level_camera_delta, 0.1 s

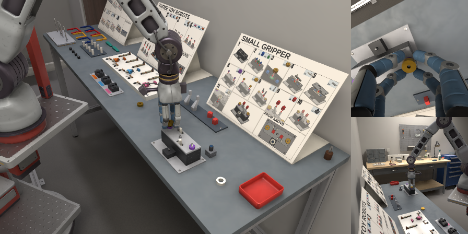R -21 539 763, 0 100 0, -20 0 98, 13, tips 19 -14 146, 18 14 146, -18 14 146, -18 -14 147. Camera 619, 0 56 83, 100 0 0

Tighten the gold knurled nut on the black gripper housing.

R500500500500445500499t500500500i500501500m500500500r500500500
